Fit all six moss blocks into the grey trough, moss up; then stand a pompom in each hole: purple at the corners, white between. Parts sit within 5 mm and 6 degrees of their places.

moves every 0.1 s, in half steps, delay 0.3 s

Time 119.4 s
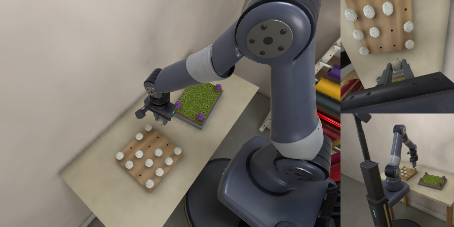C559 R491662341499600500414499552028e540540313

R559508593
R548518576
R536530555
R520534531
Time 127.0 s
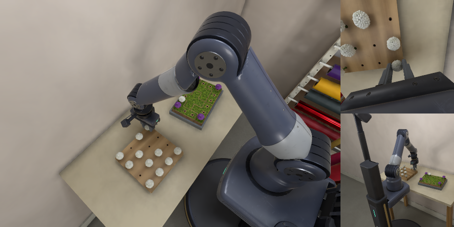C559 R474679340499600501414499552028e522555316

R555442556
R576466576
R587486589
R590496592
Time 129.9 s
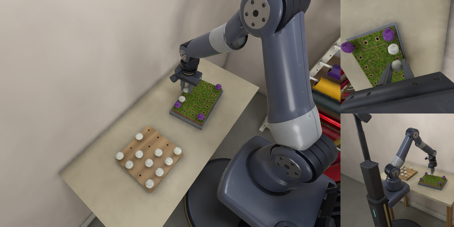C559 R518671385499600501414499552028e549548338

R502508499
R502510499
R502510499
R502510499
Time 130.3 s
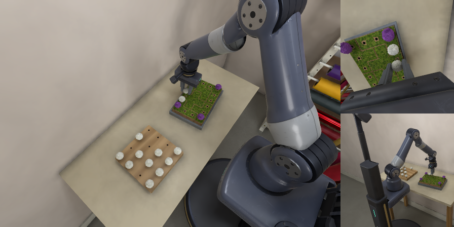C559 R518673385499600501414499552028e548549339

R502508499
R500508500
R500508500
R501510497
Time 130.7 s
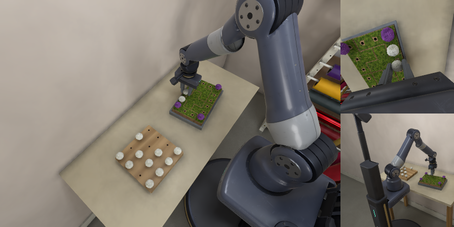C559 R518676385499600501414499552028e548551340

R501510497
R502508499501500502510
R502502499501500502509
R502498499500500500500
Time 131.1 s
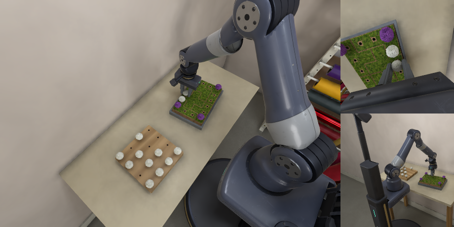C559 R518678385499600501414499552028e547552341

hold
hold
hold
R502484499
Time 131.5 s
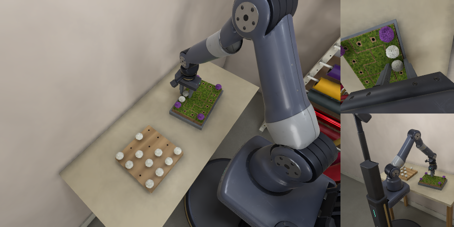C559 R518679385499600501414498552037e547552342

R502468499
R501458497
R500456494500500500504
R496468474
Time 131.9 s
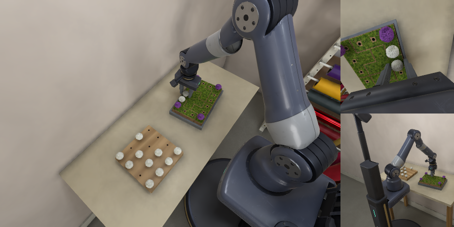C559 R518678385499600501414499552037e547552341

R493480447
R489488419
R486494394
R483498380
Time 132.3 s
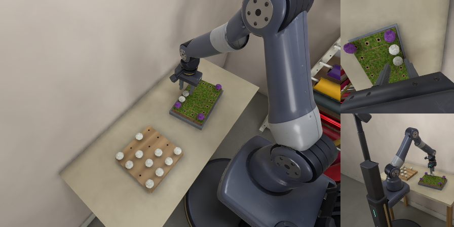C559 R517669382499600501414499552041e549546336

R483498374
R481498370
R482500372
R483500374
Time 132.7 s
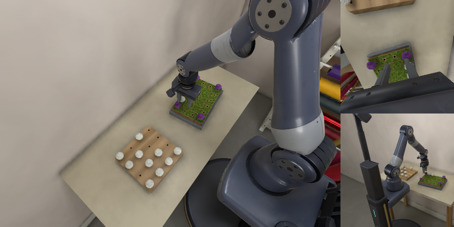C559 R514668361499600501414498552041e548540325

R483502376
R484510390
R487518413
R492524445
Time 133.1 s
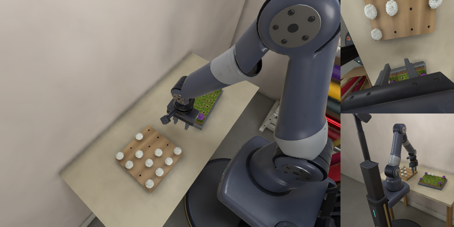C559 R509668333499600502414498552041e546536310

R496528472
R498522490
R501512497
hold
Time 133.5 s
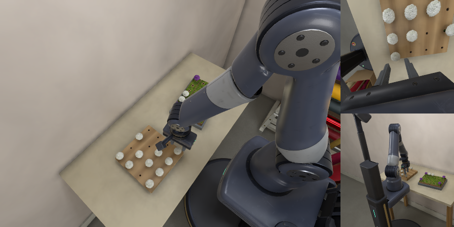C559 R506672314499600502414498551041e541536302

R501502502
hold
hold
R502498499
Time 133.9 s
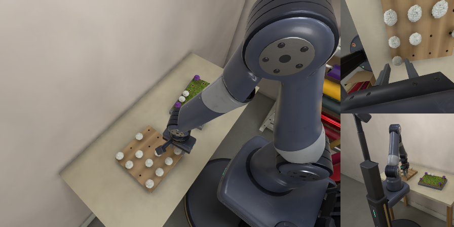C559 R506675312499600501414498552041e537538302

hold
R502500499
R503510501
R503520501
R501526502
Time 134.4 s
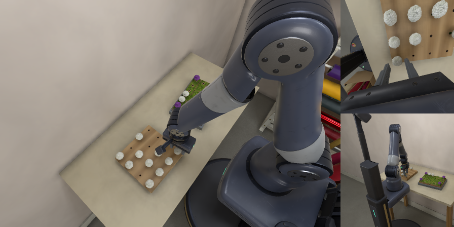C559 R506675312499600501414498552041e537538302

R500528500
R500520500
R502508499
hold
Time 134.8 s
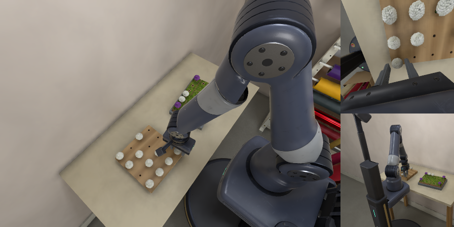C559 R506680312499600501414499552041e534541303

hold
R501500502497498499478
hold
R501498502500500500500
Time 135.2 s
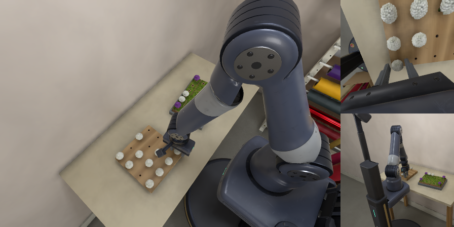C559 R506682312499600501414499552041e531543304

R502498499
hold
hold
hold
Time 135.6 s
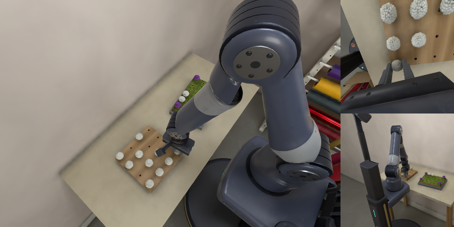C559 R506682313499600500414499551028e531543304

hold
R503482501
R503460501
R501436504
R503420514
R511426547
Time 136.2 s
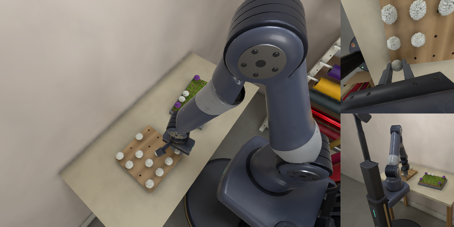C559 R506679312499600500414499551028e533542304

R518444583
R524470610
R527488629
R529498634502500499500
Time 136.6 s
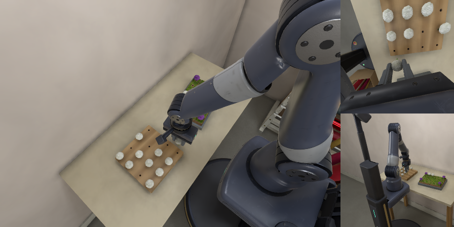C559 R507664319499600500414499551028e547533302

R527500635
R528502637
R528502637
R529504634
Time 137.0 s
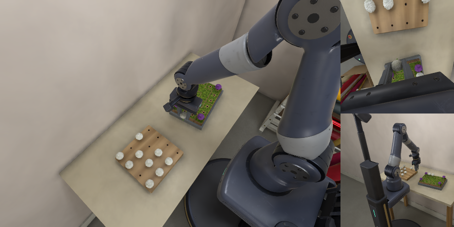C559 R513661347499600500414499551028e552533313

R528506632
R525518612
R520530588
R511538553
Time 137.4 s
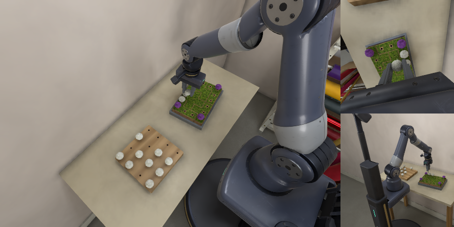C559 R519661376499600500414499551028e553539328

R505538526
R501528508
R501512502
R501504497
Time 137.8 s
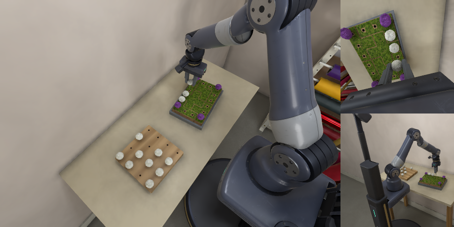C559 R523668393500600500414500551028e553548341

R501502497
hold
hold
hold
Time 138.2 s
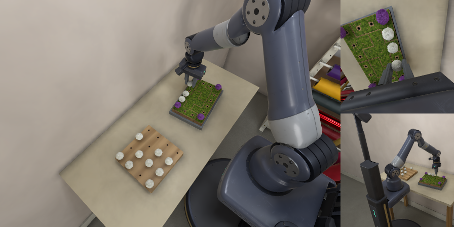C559 R523671394500600501414499551028e552550343

R502502499
R502504499
R501508497
R501508497
R500510500
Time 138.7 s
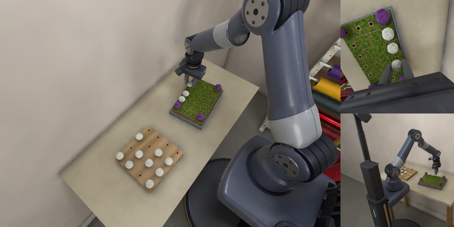C559 R523671394500600501414499551028e552550343

R502510499
R502508499
R502508499
R502510499
